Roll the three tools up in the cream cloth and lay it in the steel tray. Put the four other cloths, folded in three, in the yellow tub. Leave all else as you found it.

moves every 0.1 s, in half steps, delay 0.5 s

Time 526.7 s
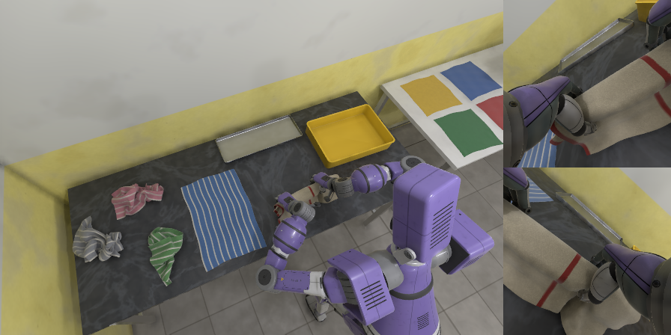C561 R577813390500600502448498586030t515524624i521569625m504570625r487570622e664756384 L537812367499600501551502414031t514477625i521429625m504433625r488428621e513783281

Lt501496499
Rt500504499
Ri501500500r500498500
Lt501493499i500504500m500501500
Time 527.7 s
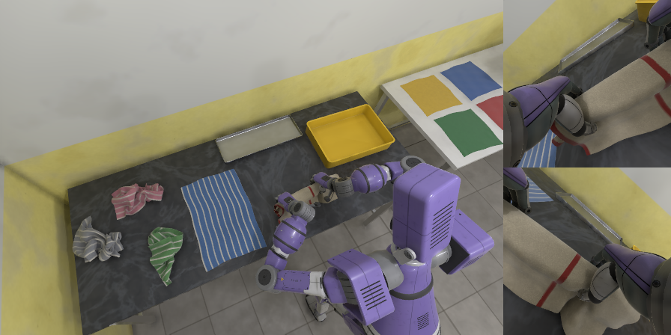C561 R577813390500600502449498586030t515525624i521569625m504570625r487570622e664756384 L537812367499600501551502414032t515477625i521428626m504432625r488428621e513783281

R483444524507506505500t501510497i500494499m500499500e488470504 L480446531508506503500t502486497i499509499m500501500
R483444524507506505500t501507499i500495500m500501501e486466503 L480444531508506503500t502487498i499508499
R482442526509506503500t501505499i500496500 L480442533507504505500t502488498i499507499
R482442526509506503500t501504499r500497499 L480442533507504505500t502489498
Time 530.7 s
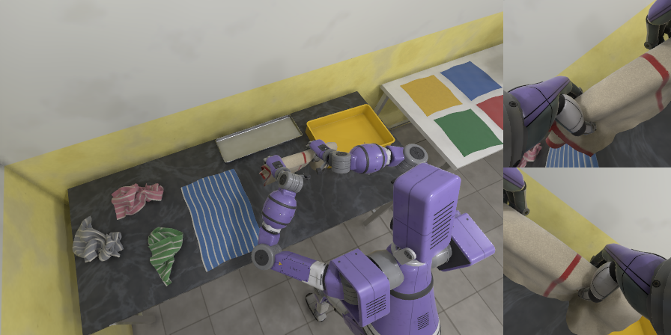C561 R563768411490597524464474590023t515527625i521565625m504566625r487562622e652735385 L520768394490597524536526410029t514476625i521429626m504434625r487431622e509767300

Lt501490498i499506499m500501500
Lt501488497i499507499m500502499r500502499
hold
Lt502487498
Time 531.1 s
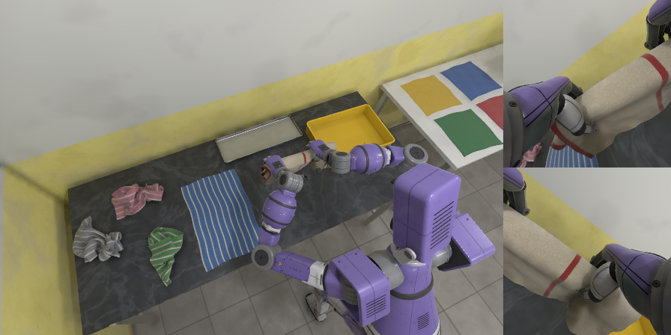C561 R563768411490597524464474590024t515526625i521565625m504566625r487562622e652735385 L520768394490597524536526410031t514477625i521429625m504433625r487431622e509767300

Lt502485497i500509499m500502500
Lt502484497
Lt502485497
Lt502488498i500507499
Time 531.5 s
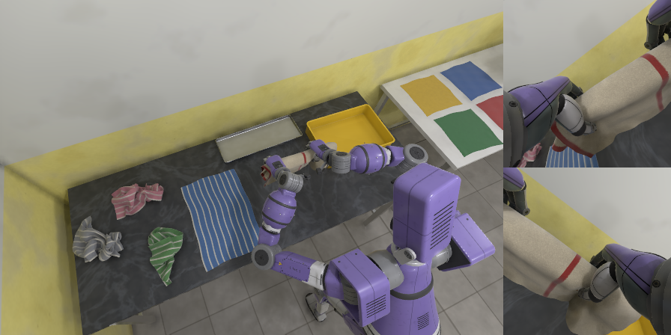C561 R563768411490597524464474590024t515526625i521565625m504566625r487562622e652735385 L520768394490597524536526410030t514476624i521430625m504434625r487431622e509767300

Lt501490498i500506499m500501500r500501500
Lt501492498i500505499m500499500
Lt501493499
Lt501494499i499504499
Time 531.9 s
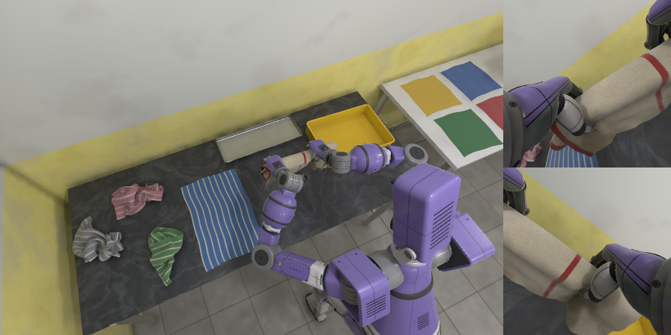C561 R563768411490597524464474590024t515526625i521565625m504566625r487562622e652735385 L520768394490597524536526411029t514476625i521429626m504435625r487431621e509767300

Lt501491499i499505500m500501500
Lt501489498i500506499
Lt502488498i500507499
Lt501490498i500507499
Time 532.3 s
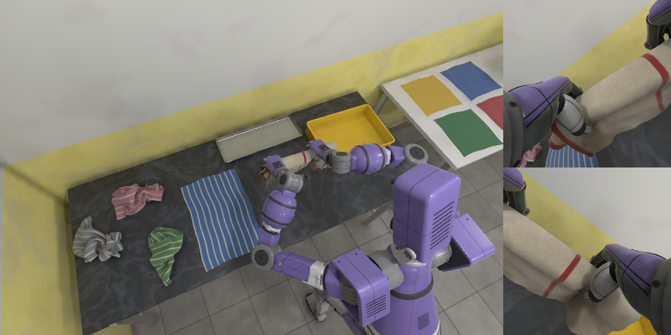C561 R563768411490597524464474590024t515526625i521565625m504566625r487562622e652735385 L520768394490597524536526411029t514476624i521429625m504434625r487431622e509767300

Lt501491498i500505499
Lt501492499
hold
Lt501491498
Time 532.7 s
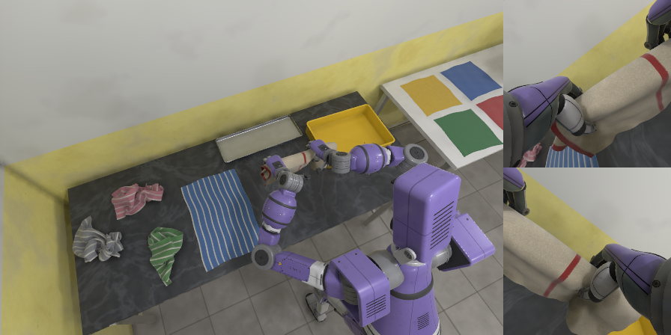C561 R563768411490597524464474590024t515526625i521565625m504566625r487562622e652735385 L520768394490597524536526410030t514476625i521429625m504434625r487431622e509767300

hold
hold
R501506498e497522501 L502506501t501490498i499506499e503510503
R500520500e493562502 L502522501t502488498i499507499e507532509
R500538500e489596502 L500538500498500499500e509554512
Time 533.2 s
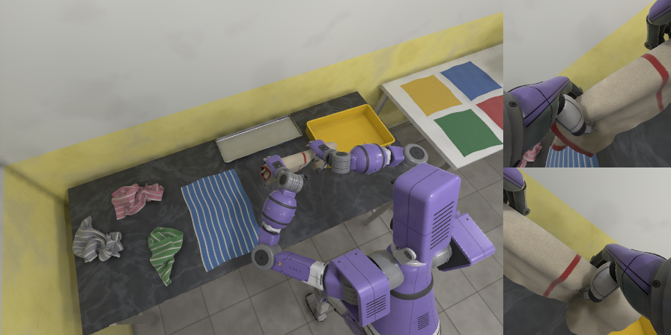C561 R563768411490597524464474590024t515526625i521565625m504566625r487562622e652735385 L520768394490597524536526411030t514477625i521430625m504434625r487431622e509767300

R500550500499500497500e485610501 L500548500e509564512
R500554500e484610496 L500552500t502490498e509568510
R500548500e486596497 L500548500i500506499e507562509
R500542500e489582496 L500542500e506554508
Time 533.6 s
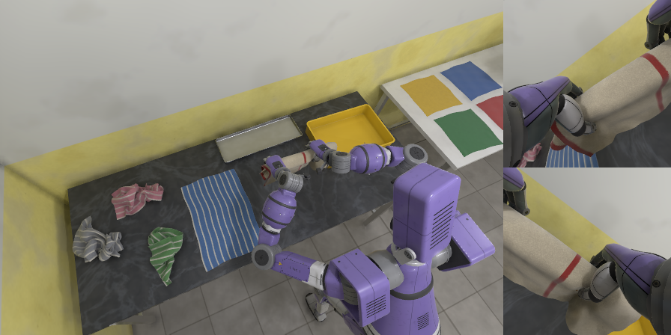C561 R563769411490597524464474590024t515526625i521565625m504566625r487562622e652740385 L520769394490597524536526411029t514476624i521430625m504434625r487431622e510770301

R500536500e489570496 L500534500t501491498e503548510
R500536500e489570496 L500536500e504548508
R501536498e487570495 L500536500e504548508
R501538498e487570493 L500538500e504550508
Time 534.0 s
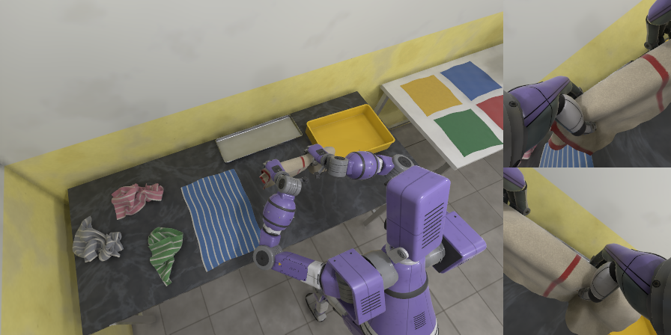C561 R563780411491597523464476590024t515527625i521565625m504566625r487562622e649763385 L520780394490597523536525410029t514476624i521430625m504434625r487431622e512784303

R500538500e484574490 L500538500t501490498e506550506
R500538500502502501500e483576488 L501538498e506550506
R500530500e479570486 L501530498e505546510
R501518498e476562485 L501516498e505538515
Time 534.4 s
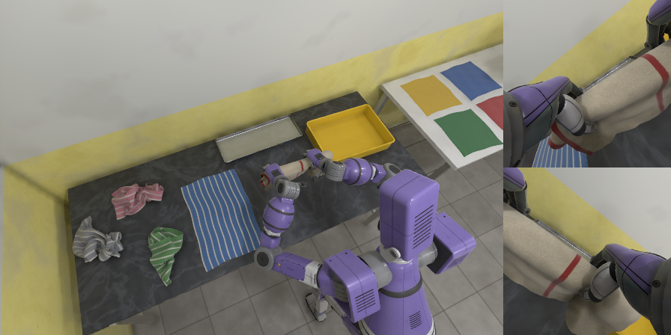C561 R563789411491597523464475590023t515527625i521565625m504566625r487562622e646779384 L520789394490597523536525410029t514476624i521430625m504434625r487431622e513794304

R500504500e479540486 L500502500502500501500e505520510
R500498500e490516492
hold
hold
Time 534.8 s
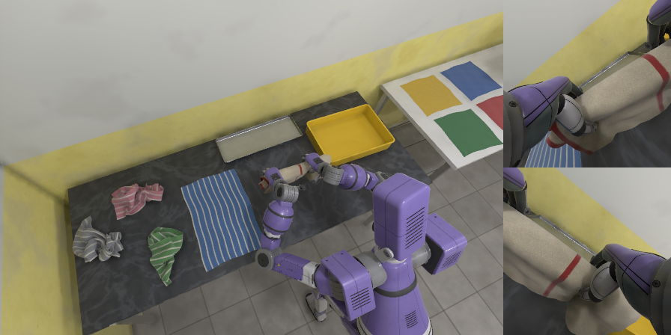C561 R563797411490597524464475590024t515527625i521565625m504566625r487562622e643794382 L520797394490597523536525410029t514476624i521430625m504434625r487431622e514805306

hold
hold
hold
hold
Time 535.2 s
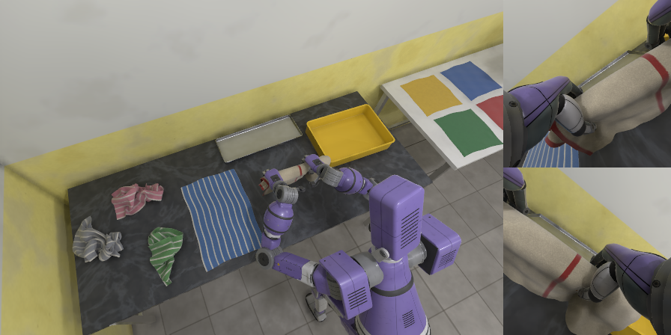C561 R563798411490597524464474590024t515527625i521565625m504566625r487562622e640799380 L520798394490596525536526411029t514476624i521430625m504434625r487431622e515807307

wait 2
B501501500
B502501500
B504502500
B505503500
B506504500
B507504500
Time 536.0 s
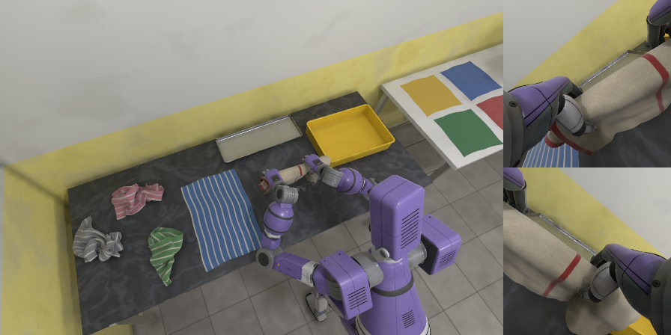C561 R563798411490597524464474590024t515527625i521565625m504566625r487562622e640799380 L520798394490596524536526411029t514476624i521430625m504434625r487431622e514807307

B507505500
L500500500 B508505500
B509506500
B509506500
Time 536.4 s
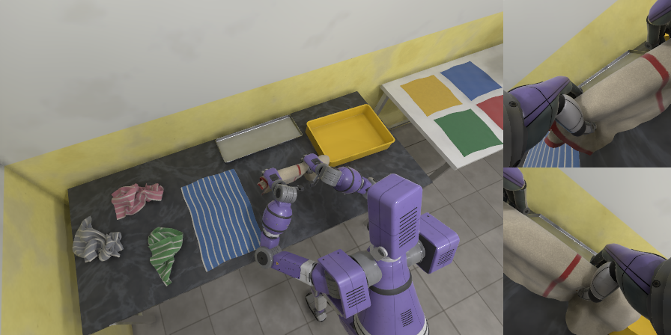C561 R561798413490597524464474590024t515527625i521565625m504566625r487562622e638799382 L518798395490596524536526411029t514476624i521430625m504434625r487431622e513807309

B508506500
B508505500
B508505500
B508505500
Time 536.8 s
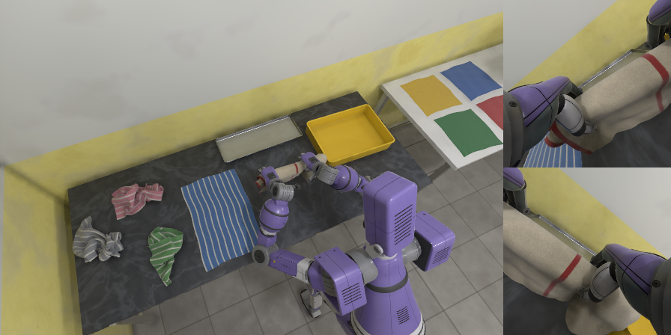C561 R558798415490597524464474590024t515527625i521565625m504566625r487562622e635799384 L515798398490596524536526411029t514476624i521430625m504434625r487431622e509807311

B507505500
B506504500
B505503500
B504502500
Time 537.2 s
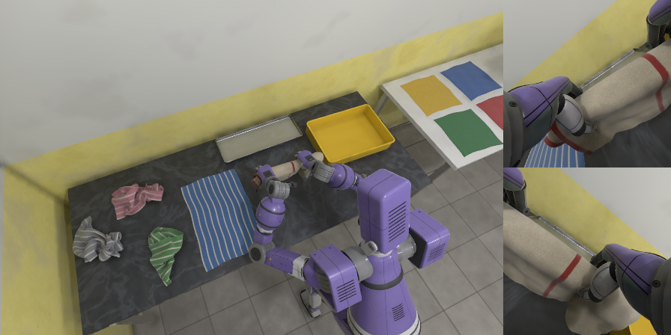C561 R554798417490597524464474590024t515527625i521565625m504566625r487562622e631799386 L512798400490596524536526411029t514476624i521430625m504434625r487431622e506807313

hold
B501501500
B501501500
B502501500
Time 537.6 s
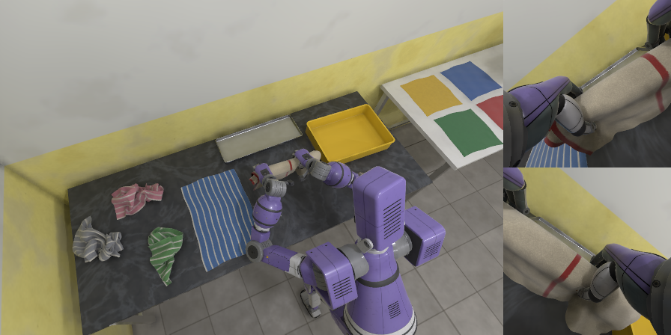C561 R551798419490597524464474590024t515527625i521565625m504566625r487562622e628799388 L509798402490596524536526411029t514476624i521430625m504434625r487431622e503807315

B503502500
B504502500
B505503500
B507504500
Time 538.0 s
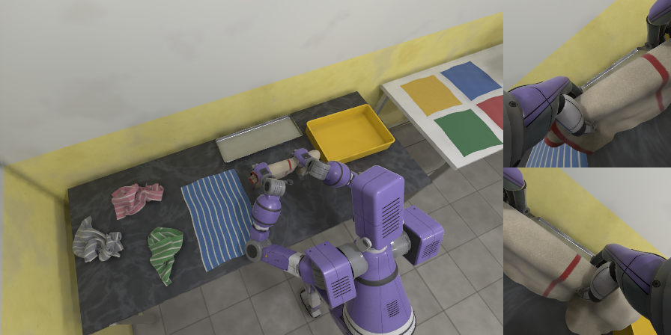C561 R551798420490597524464474590024t515527625i521565625m504566625r487562622e628799389 L508798402490596524536526411029t514476624i521430625m504434625r487431622e502807316

B508505500
B508505500
B508506500
B509506500
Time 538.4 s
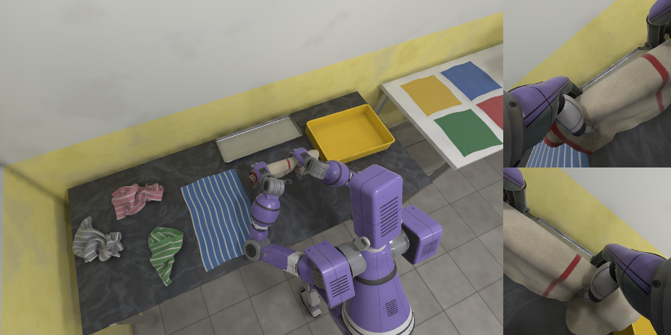C561 R549798421490597524464474590024t515527625i521565625m504566625r487562622e626799390 L507798403490596524536526411029t514476624i521430625m504434625r487431622e501807317

B509506500
B509505500
B508505500
B507505500
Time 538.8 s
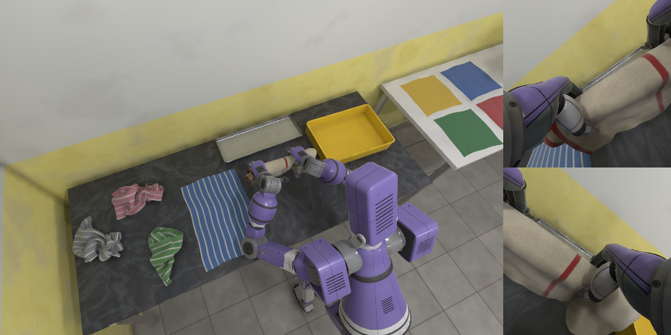C561 R546798423490597524464474590024t515527625i521565625m504566625r487562622e623799392 L503798406490596524536526411029t514476624i521430625m504434625r487431622e498807319

B506504500
B506503500
B505503500
B503502500
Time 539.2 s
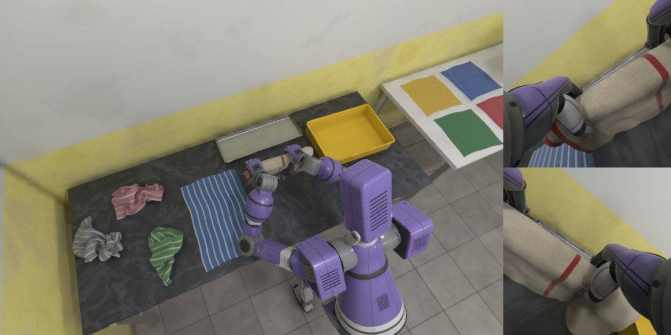C561 R542798426490597524464474590024t515527625i521565625m504566625r487562622e619799395 L500798409490596524536526411029t514476624i521430625m504434625r487431622e494807322

hold
B501501500
hold
B502501500
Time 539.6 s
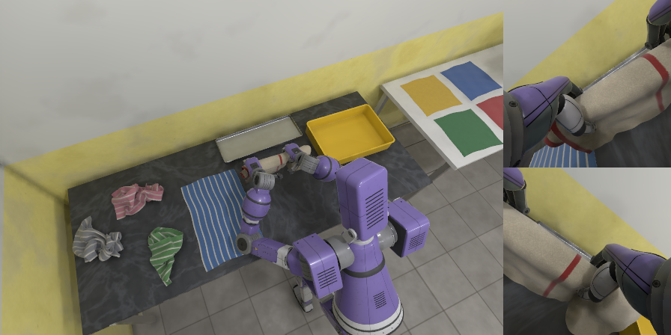C561 R540798428490597524464474590024t515527625i521565625m504566625r487562622e617799396 L497798410490596524536526411029t514476624i521430625m504434625r487431622e492807324

B504502500
B505503500
B506504500
B507505500
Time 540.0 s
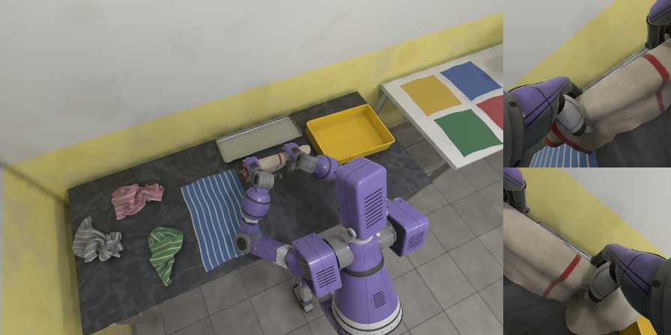C561 R540798428490597524464474590024t515527625i521565625m504566625r487562622e616799397 L497798410490596524536526411029t514476624i521430625m504434625r487431622e491807324

B508505500
B508505500
B509506500
B509506500
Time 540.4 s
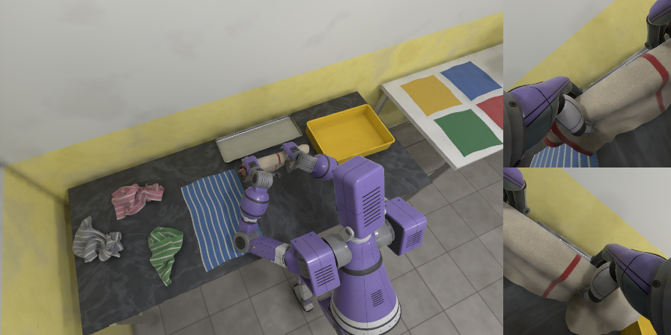C561 R538798429490597524464474590024t515527625i521565625m504566625r487562622e615799398 L495798412490596524536526411029t514476624i521430625m504434625r487431622e489807325

B509505500
B508505500
B508505500
B507505500
